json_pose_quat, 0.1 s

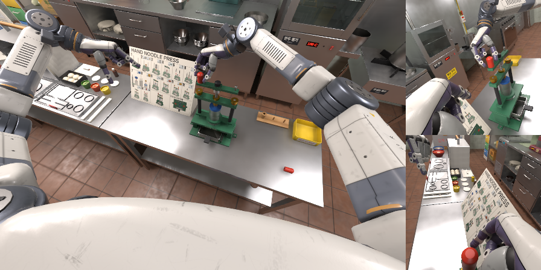R 636 101 1108, -41 35 -84, 66 75 -1, 23, tips 15 20 124, 15 73 126, 6 44 69, -10 41 62, -22 40 56. L 567 375 1143, -14 -42 -90, -59 76 -26, 71, tips 15 12 123, 16 -104 124, 6 -43 75, -10 -40 66, -21 -39 60. Base. Head 9 58. Camera 118 11 1506, 52 8 -85, 16 -99 0
{"right": {"position": [0.636, 0.101, 1.108], "rotation": [0.263, -0.340, -0.898, -0.096], "gripper": 0.023, "thumb": [0.015, 0.020, 0.124], "index": [0.015, 0.073, 0.126], "middle": [0.006, 0.044, 0.069], "ring": [-0.010, 0.041, 0.062], "little": [-0.022, 0.040, 0.056]}, "left": {"position": [0.567, 0.375, 1.143], "rotation": [0.136, 0.293, -0.928, 0.184], "gripper": 0.071, "thumb": [0.015, 0.012, 0.123], "index": [0.016, -0.104, 0.124], "middle": [0.006, -0.043, 0.075], "ring": [-0.010, -0.040, 0.066], "little": [-0.021, -0.039, 0.060]}, "base": [0.000, 0.000, 0.000], "head": [0.157, 1.012]}

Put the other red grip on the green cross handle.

{"right": {"position": [0.636, 0.101, 1.118], "thumb": [0.015, 0.021, 0.125], "middle": [0.006, 0.044, 0.073], "ring": [-0.010, 0.041, 0.063], "little": [-0.021, 0.039, 0.058]}, "left": {"index": [0.016, -0.105, 0.124], "little": [-0.021, -0.039, 0.059]}, "head": [0.155, 1.011]}
